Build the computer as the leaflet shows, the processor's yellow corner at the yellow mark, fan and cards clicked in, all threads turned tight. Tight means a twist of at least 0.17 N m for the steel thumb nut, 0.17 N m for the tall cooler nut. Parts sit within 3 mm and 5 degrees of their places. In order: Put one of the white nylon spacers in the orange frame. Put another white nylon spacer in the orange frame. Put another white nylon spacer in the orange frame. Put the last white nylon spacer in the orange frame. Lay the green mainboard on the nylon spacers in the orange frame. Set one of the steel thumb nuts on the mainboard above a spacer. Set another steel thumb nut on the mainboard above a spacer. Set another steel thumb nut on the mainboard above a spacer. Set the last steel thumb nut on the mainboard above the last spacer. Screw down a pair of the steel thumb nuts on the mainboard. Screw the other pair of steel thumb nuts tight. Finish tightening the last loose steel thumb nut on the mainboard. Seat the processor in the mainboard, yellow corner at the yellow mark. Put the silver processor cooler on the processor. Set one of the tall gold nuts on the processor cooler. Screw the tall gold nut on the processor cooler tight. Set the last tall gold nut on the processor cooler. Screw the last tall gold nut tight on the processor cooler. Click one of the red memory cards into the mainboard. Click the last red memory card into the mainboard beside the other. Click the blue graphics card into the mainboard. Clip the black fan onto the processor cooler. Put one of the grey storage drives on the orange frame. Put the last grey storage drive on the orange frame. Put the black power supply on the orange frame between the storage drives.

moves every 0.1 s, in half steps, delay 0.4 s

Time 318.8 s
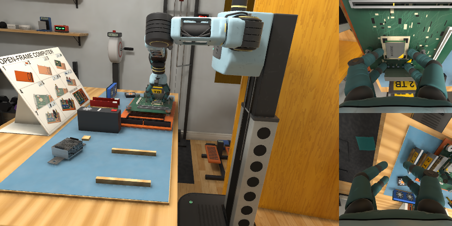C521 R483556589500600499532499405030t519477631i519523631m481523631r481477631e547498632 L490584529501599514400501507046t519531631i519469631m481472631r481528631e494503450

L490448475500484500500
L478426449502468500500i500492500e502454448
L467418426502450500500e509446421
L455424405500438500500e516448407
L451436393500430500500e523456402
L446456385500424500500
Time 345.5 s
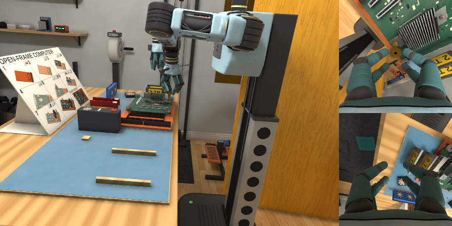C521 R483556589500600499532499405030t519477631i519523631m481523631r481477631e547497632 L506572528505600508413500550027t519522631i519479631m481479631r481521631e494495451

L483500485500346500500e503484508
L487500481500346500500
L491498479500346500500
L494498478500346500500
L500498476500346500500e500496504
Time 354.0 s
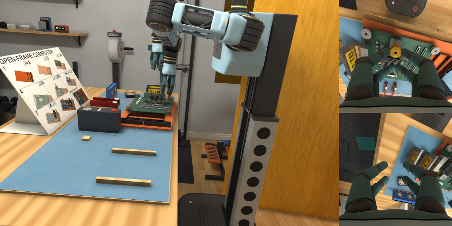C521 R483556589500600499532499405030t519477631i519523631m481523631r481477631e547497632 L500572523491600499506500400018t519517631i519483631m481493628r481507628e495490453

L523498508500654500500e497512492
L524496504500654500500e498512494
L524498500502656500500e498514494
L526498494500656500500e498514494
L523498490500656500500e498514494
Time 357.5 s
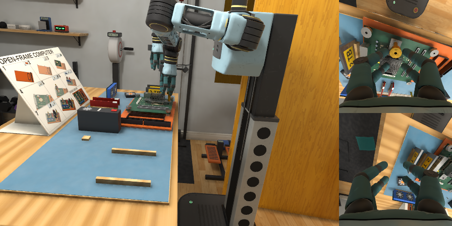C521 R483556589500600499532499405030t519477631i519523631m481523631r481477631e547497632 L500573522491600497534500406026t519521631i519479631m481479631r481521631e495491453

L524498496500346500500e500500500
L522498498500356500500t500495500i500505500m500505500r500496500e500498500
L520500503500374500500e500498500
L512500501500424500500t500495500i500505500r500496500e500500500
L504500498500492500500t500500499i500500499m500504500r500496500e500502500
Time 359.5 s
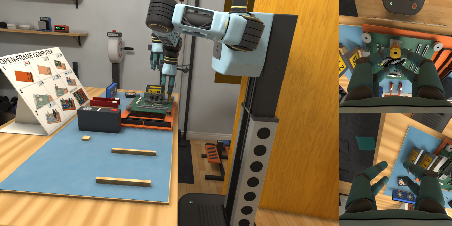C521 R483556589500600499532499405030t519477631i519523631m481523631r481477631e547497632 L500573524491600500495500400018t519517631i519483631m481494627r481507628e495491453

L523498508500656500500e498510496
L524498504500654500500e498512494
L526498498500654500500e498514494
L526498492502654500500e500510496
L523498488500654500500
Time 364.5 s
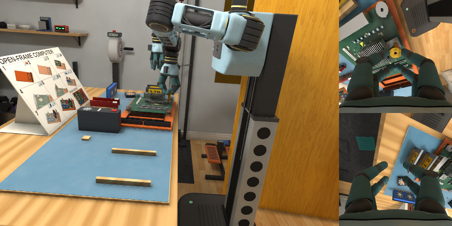C521 R483556589500600499532499405030t519477631i519523631m481523631r481477631e547497632 L502573520496600493587500452018t519517630i519483631m481493628r481507627e495491453

L505498520500656500500
L511498519500656502500
L515498517500654502500
L519498513500654500500e498512494
L521498509500654500500e500506496
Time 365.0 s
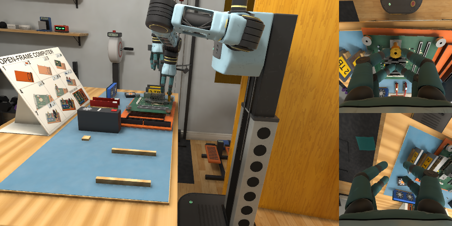C521 R483556589500600499532499405030t519477631i519523631m481523631r481477631e547497632 L500573524492600501484500401018t519517631i519483631m481493628r481507627e494491453

L524498504500654500500e500506500
L524498500500654500500
L526498496500654500500
L523498490500656500500e498514496
L521498487500652500500t500493498i500510497m500502499r500498499e498512496
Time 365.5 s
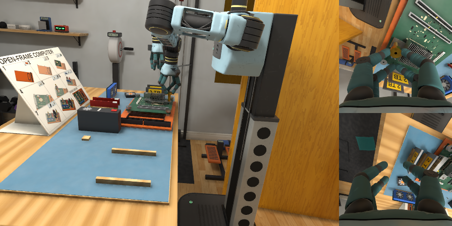C521 R483556589500600499532499405030t519477631i519523631m481523631r481477631e547497632 L502573528497600508408500460018t519518631i519483631m481493628r481507627e494493452

L517498485500636500500t500498499i500503499m500501500r500499500e500506500
L513498485500612500500t500501500i500499500m500499500r500501500
L509498489500572500500t500503500i500497500m500497500r500503500
Lt500504500i500496500m500496500r500504500
hold
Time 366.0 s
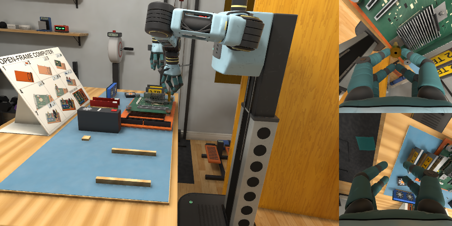C521 R483556589500600499532499405030t519477631i519523631m481523631r481477631e547497632 L507573527506600506430500571018t519518631i519483631m481493628r481507627e494495451

Lt500501500i500499500m500494501r500506501
Li500499500m500492502r500508502
Lm500492502r500509502
L502500500500488500500m500493502r500507502
L500502502500464500500r500505502
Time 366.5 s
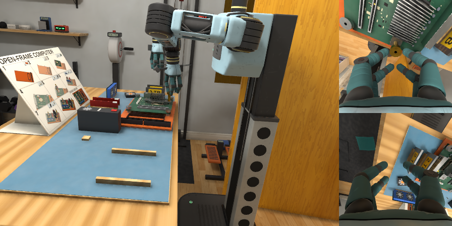C521 R483556589500600499532499405030t519477631i519523631m481523631r481477631e547498632 L508573525508600503464500593026t519522631i519479631m481490628r481510628e494496451

L496502506502432500500m500497501
L493502509502400500500r500502501e500494500
L489500511500380500500e500490502
L487498509500370500500e500490502
L484498507500368500500e500492502
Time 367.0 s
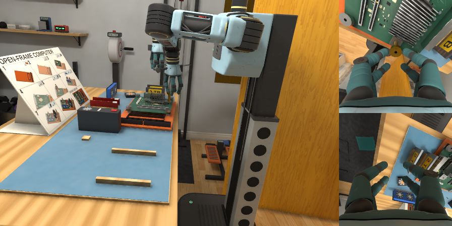C521 R483556589500600499532499405030t519477631i519523631m481523631r481477631e547498632 L508573526508600503458500591027t519522631i519478631m481480630r481520630e494496451

L482498503500366500500m500499500e502486506
L482500499500366500500t499500500
L482500495500366500500
L485498493500376500500t500496500i500506500m500504500r500495500
L487500491500392500500
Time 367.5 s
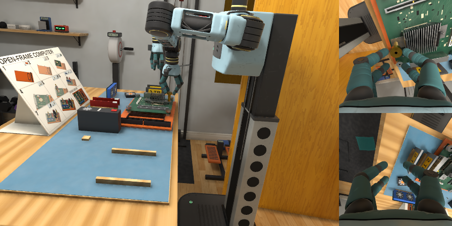C521 R483556589500600499532499405030t519477631i519523631m481523631r481477631e547497632 L505573528502600508403500523027t519522631i519478631m481479631r481521631e494495451

Lt500496500m500504500r500495500
L502500498500492500500t500501500i500502500m500504500r500496500
L510500501500550500500t500499500m500502500r500499500e500498502
L514498503500594500500t500496499i500507498m500504499r500495499
L518498503502618502500t500492498i500512496m500508497r500491497
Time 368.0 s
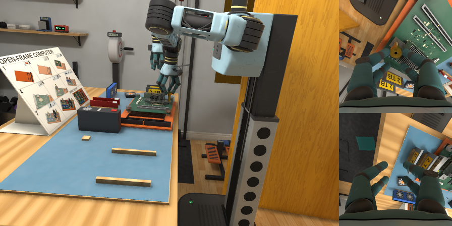C521 R483556589500600499532499405030t519477631i519523631m481523631r481477631e547498632 L501573527495600507420500440021t519519631i519482631m481481631r481518631e494493452

L520498503502630500500t500491497i500515494m500511496r500488495
L522500498502632500500r500491496e498512496
L522498494500634500500t500490497i500515495m500506498r500494498e500506500
L519498491500634502500e500504502
L519498489500634502500r500497499e500506502
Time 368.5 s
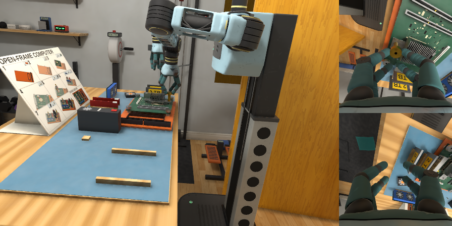C521 R483556589500600499532499405030t519477631i519523631m481523631r481477631e547497632 L503573528498600509402500481019t519518631i519483631m481488629r481511630e494493452

L517498487500626500500
L513500487500608500500
L509500489500580500500
L506498494500546500500
hold
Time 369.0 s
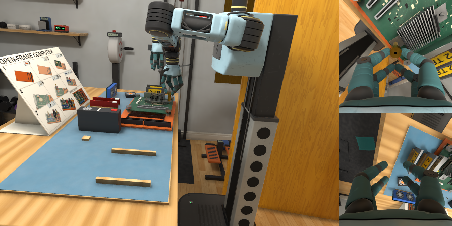C521 R483556589500600499532499405030t519477631i519523631m481523631r481477631e547497632 L507573527506600506428500569018t519518631i519483632m481492628r481506628e494495451

L504498498
hold
hold
L504500500502498500500t500496498i500508497m500502499r500499499
L504500500502494500500t500499500i500499500m500501500r500501500
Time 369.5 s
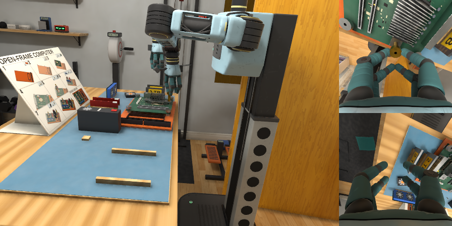C521 R483556589500600499532499405030t519477631i519523631m481523631r481477631e547497632 L508573525508600503464500593018t519517631i519483632m481492628r481506628e494496451

L504500500500492500500t500502500i500498500m500498500r500502500
L502500500500492500500t500504500i500496500m500495500r500504500
L502500498500494500500t500505500i500495499m500491501r500509501
L500500498500490500500i500497499m500490502r500511502
L500498500500470500500t500501500m500491502r500510502
L496498504500444502500m500494502r500507502e500494502
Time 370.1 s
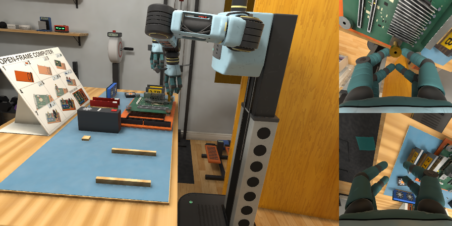C521 R483556589500600499532499405030t519477631i519523631m481523631r481477631e547497632 L509573526508600503463500593022t519519631i519481632m481492628r481507628e494497451

L493498509500412502500i500501500r500505502
L491500511500388500500m500498501r500503501e500490504
L487500509500372500500e500490502
L484500507500366500500e502484506
L482498503500364500500m500499500
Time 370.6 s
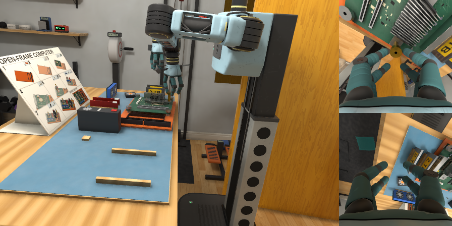C521 R483556589500600499532499405030t519477631i519523631m481523631r481477631e547497632 L508573526507600505444500583029t519523631i519478631m481480630r481519630e494496451

L482500499502364500500
L482498495502364500500t499501501
L483500491500364500500e500492502
L485500487500364500500e500492504
L487500487500366500500e500492506
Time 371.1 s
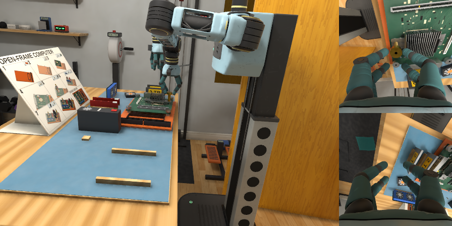C521 R483556589500600499532499405030t519477631i519523631m481523631r481477631e547497632 L505573528501600508401500516026t519521631i519478631m481479631r481522631e494494452

L491500487500380500500e503490508
L493498486500402500500
L497498490500436500500
Lt501500499
hold
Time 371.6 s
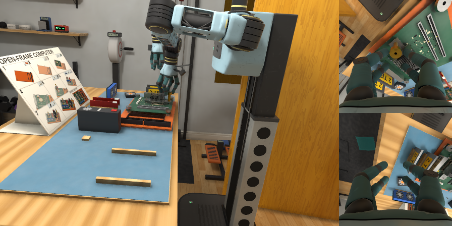C521 R483556589500600499532499405030t519477631i519523631m481523631r481477631e547497632 L501573527494600506432500427027t518522632i519478631m481478631r481522631e494492452

hold
hold
hold
L500500498500498500500t500491500i500505500m500504500r500495500
L500498496
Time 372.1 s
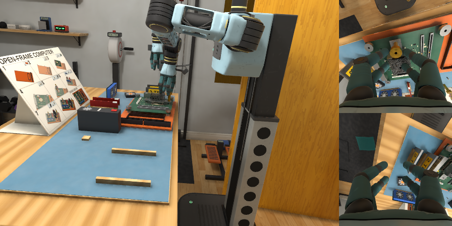C521 R483556589500600499532499405030t519477631i519523631m481523631r481477631e547498632 L500573525492600503471500404027t519522631i519478631m481478631r481522631e495491453

Lt500496500i500505500m500504500
Lt500502500i500501500m500504500r500495500
L502500500m500504500r500495500
L502500500500506502500m500504500
L502500502500528502500t500492498i500511496m500508497r500492497
L504498506500554500500t500479491i500530485m500526486r500474486
L507498508500574500500t500469483i500543470m500538472r500462471
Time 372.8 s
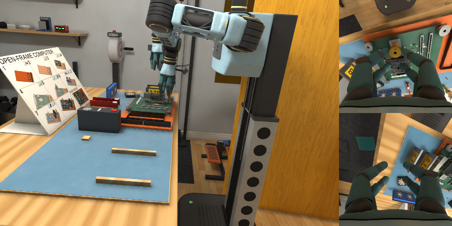C521 R483556589500600499532499405030t519477631i519523631m481523631r481477631e547498632 L500573525492600502472500404021t519518631i519481632m481483631r481517631e495491453

L509498507502578500500t499468480i500546464m500535471r500465470
L508498505502556500500t499469481i500546465m500533473r500467472
L506498502500530500500t499469482r500468473e500496502
Lt500469482i500546464m500533473r500467472
hold
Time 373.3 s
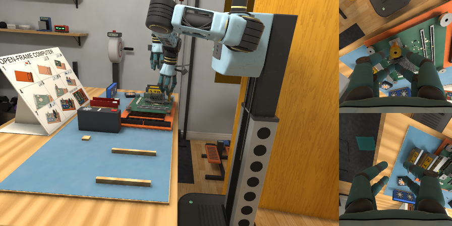C521 R483556589500600499532499405030t519477631i519523631m481523631r481477631e547498632 L500573526492600504450500414016t519516630i519483631m481494627r481504627e494492453

hold
hold
L506498502500530500500
L510498505500562500500
L516498505500602500500
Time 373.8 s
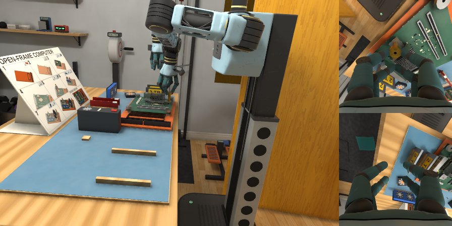C521 R483556589500600499532499405030t519477631i519523631m481523631r481477631e547497632 L501573527494600506430500429016t518516630i519484631m481495627r481504627e494492452

L520498505500626502500e498510496
L520498503500626502500e500504500
L518498499500608502500
L514496497500570500500
L508496497500536500500
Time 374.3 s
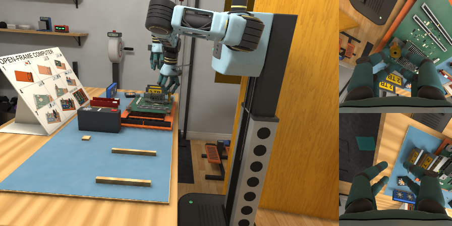C521 R483556589500600499532499405030t519477631i519523631m481523631r481477631e547497632 L502573528496600508412500452016t518515630i519483631m481495627r481504627e494493452

L504498498500514500500
hold
hold
hold
L506496496500528500500
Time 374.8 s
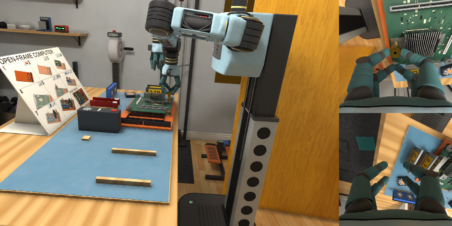C521 R483556589500600499532499405030t519477631i519523631m481523631r481477631e547498632 L505573528501600509401500515016t519515630i519483631m481495627r481504627e494494451

L510496495500560502500
L515498491500598502500
L517498487500622502500e500504500
L515498485500622500500
L511496485500606500500
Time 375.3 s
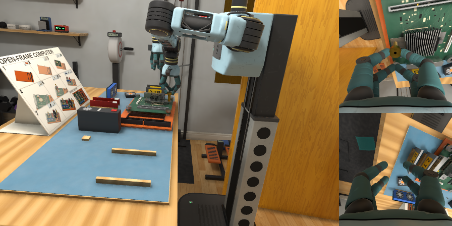C521 R483556589500600499532499405030t519477631i519523631m481523631r481477631e547498632 L505573528502600509402500522016t519515630i519483631m481495627r481504627e494494451

L507496489500570500500
hold
hold
L502498498500504502500
hold
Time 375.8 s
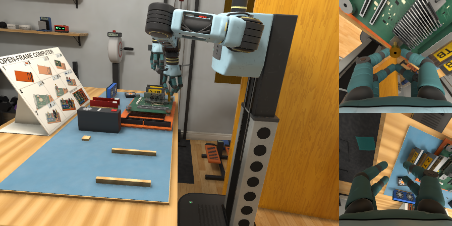C521 R483556589500600499532499405030t519477631i519523631m481523631r481477631e547498632 L508573527507600505444500583016t519515630i519483631m481495627r481504627e494496451

Lt500470483r500468473
L502496498500498500500t500484493i499527486m500518489r500482488
L502498498500494500500t499500500i500499500m500499500r500499500
L502498498500492500500t500502500i500498500m500498500r500502500
L502498498500492502500t500504500i500496500m500496500r500504500
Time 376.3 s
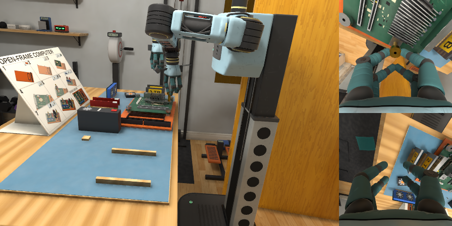C521 R483556589500600499532499405030t519477631i519523631m481523631r481477631e547498632 L508573526508600504458500591016t519515630i519483631m481495627r481504627e494496451

L502498498500492502500i500497500
hold
L502500500500482500500i500499500m500494502r500508502
L500500502500460500500m500491503r500510503
L496500506502430500500t500501501m500491503r500510503e500492502
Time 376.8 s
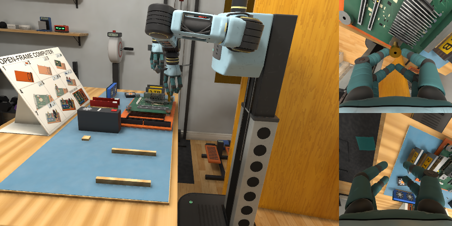C521 R483556589500600499532499405030t519477631i519523631m481523631r481477631e547498632 L508573526508600504454500589022t519519630i519480631m481492627r481507627e494496451

L491498509502404500500m500493502r500508502
L487498509502384500500m500495501
L484498507500374500500m500497501e500492502
L484498503500372500500e502486506
L482500499500370500500t500501500
